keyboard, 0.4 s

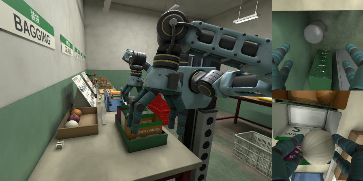R -15 180 635, -11 99 0, -88 -10 -47, 46, tips 19 -31 131, 19 32 131, -19 33 131, -19 -32 131. L 50 137 268, -13 98 -15, 94 17 28, 98, tips 19 57 131, 19 -57 131, -19 -57 131, -19 57 131. Base. Camera 1158, 1 19 98, 100 -3 0

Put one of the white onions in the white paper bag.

R> d11 f1 s5 k1 e3 x15 L> x1
